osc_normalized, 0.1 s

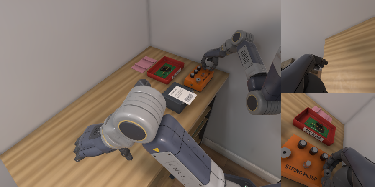R 280 -517 72, -1 0 -100, 86 -52 -1, 17, tips 15 32 124, 24 63 125, 6 64 125, -10 40 63, -21 39 57. L 553 154 276, 0 0 -100, -100 0 0, 96, tips 15 12 123, 21 -106 124, 4 -106 125, -13 -107 122, -28 -104 102. Base. Camera 377 324 697, 25 -66 -71, -96 -27 -9

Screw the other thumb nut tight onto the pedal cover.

[0.000, 0.000, 0.000, -0.004, -0.007, -0.243, 0.96, 0.000, 0.000, 0.000, 0.000, 0.000, 0.000, -0.003, -0.007, -0.001, 0.000, 0.000, -0.007, 0.001, 0.007, -0.008, -0.001, 0.003, 0.000, 0.000, 0.000, 0.000, -1.00, 0.000, 0.000, 0.000, 0.000, 0.000, 0.000, 0.000, 0.000, 0.000, 0.000, 0.000, 0.000, 0.000, 0.000, 0.000, 0.000, 0.000, 0.000]
